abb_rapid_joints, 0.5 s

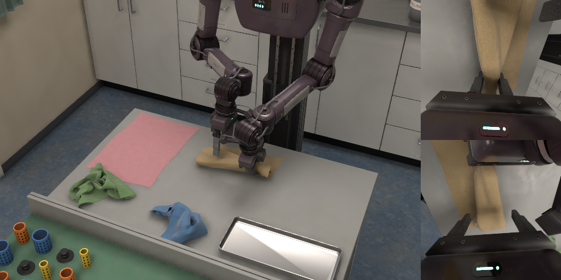R joints 2 9 -49 102 64 -90 -104, 388 -63 918, 16 -1 -99, 99 -1 16, 94. L joints 7 -9 -18 77 3 -105 -73, 391 53 865, -34 0 -94, -94 1 34, 31. Torso joints 900. Base. Camera 1699 501 2069, -71 -33 -62, -41 91 -1
T_ROB_R: MoveAbsJ [1.8,9.4,-48.9,102.0,64.1,-90.1,-104.0], vmax, fine, tool0;
T_ROB_R: g_MoveTo 94.0;
T_ROB_L: MoveAbsJ [6.7,-8.7,-18.5,76.6,2.8,-104.5,-72.7], vmax, fine, tool0;
T_ROB_L: g_MoveTo 30.8;
Set_torso [900.0];
Set_base [0.0,0.0,0.0];

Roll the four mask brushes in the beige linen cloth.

T_ROB_R: MoveAbsJ [11.4,1.9,-40.0,85.0,55.6,-108.0,-106.0], vmax, fine, tool0;
T_ROB_R: g_MoveTo 101.5;
T_ROB_L: MoveAbsJ [6.6,-8.7,-18.5,76.7,2.8,-104.6,-72.7], vmax, fine, tool0;
T_ROB_L: g_MoveTo 28.5;
Set_base [0.1,0.1,0.0];
